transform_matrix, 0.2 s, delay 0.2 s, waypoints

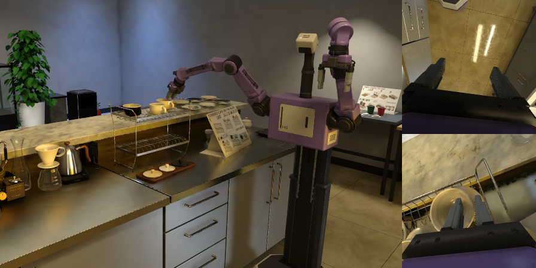R 238 -834 363, -8 -63 -77, -98 18 -5, 26. L 483 329 581, 0 0 -100, 0 100 0, 94. Base. Camera 1908 934 773, -72 -64 -26, -67 74 3
right matrix: -0.173 -0.982 -0.077 0.238 -0.752 0.182 -0.634 -0.834 0.636 -0.052 -0.770 0.363; gripper: 0.026
left matrix: -1.000 0.000 0.000 0.483 0.000 1.000 0.001 0.329 0.000 0.001 -1.000 0.581; gripper: 0.094
base: 0.000 0.000 0.000

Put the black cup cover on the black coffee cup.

right matrix: -0.251 -0.955 -0.158 0.285 -0.724 0.294 -0.625 -0.757 0.643 -0.042 -0.765 0.396; gripper: 0.032
left matrix: -1.000 0.001 0.000 0.483 0.001 1.000 0.000 0.330 0.000 0.000 -1.000 0.581
base: -0.001 0.000 0.000
